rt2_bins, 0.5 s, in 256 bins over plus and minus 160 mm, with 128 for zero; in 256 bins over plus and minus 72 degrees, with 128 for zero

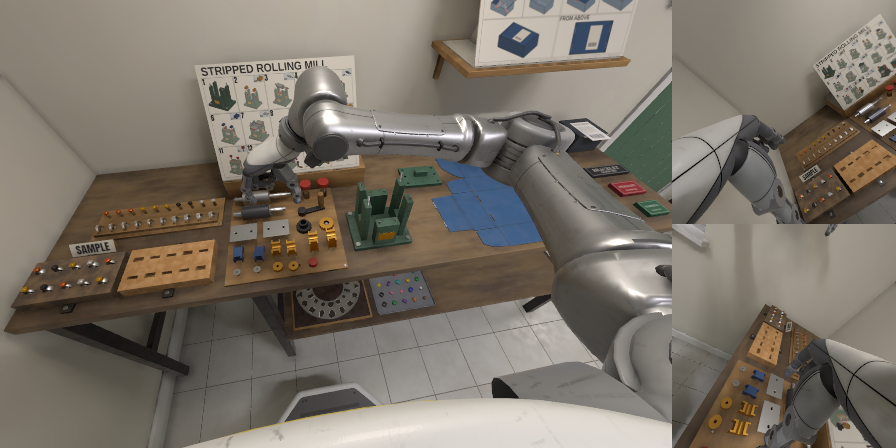R 531 60 202, -1 0 -100, 19 98 0, 53, tips 11 3 134, 16 96 135, 7 47 80, -11 44 71. L 435 517 445, 0 0 -100, -100 0 0, 104, tips 9 10 133, 25 -112 135, 6 -113 135, -11 -113 131. Base. Head -9 51. Camera 129 -9 603, 61 -10 -78, -16 -99 0

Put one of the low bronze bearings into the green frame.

0 128 125 97 128 127 93 190 130 140 128 128 116 128 128 128 128 128 128 128 128 128 128 128 128 128 0 128 128 128 128 128 128 128 128 128 128 128 128 128 128 128 128 128
